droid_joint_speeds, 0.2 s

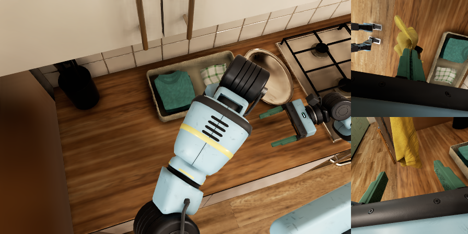R joints 71 38 -39 103 111 -63 -41, 490 -65 1149, 4 95 -32, 100 -4 0, 88. L joints 149 18 -104 69 -61 113 -42, 489 158 1315, -1 21 -98, 100 0 -1, 2. Torso joints 476. Base. Camera 265 317 1944, 40 -13 -91, -29 -96 1

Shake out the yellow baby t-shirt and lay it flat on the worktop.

[0.00, 0.00, 0.00, 0.00, 0.00, 0.00, 0.00, 0.20, 0.00, 0.00, 0.00, 0.00, 0.00, 0.00, 0.00, 1.00, 0.000, 0.000, 0.000, 0.00]
